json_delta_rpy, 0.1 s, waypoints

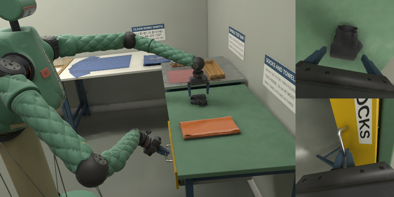R 715 -72 720, 77 0 -64, 64 0 77, 10. L 973 325 881, 0 0 -100, -100 -9 0, 110. Base. Camera 708 -1234 1617, -5 90 -43, 99 0 -11

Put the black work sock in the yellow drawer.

{"right": {"position": {"x": -23.2, "y": 0.1, "z": 0.0}, "rotation": {"roll": 0.1, "pitch": 0.0, "yaw": 0.0}, "grip": 0.00}, "left": {"position": {"x": 1.0, "y": -6.6, "z": -15.1}, "rotation": {"roll": -0.2, "pitch": 0.0, "yaw": 0.1}}, "base": {"forward": -0.5, "left": -0.2, "turn_left": 0.0}}
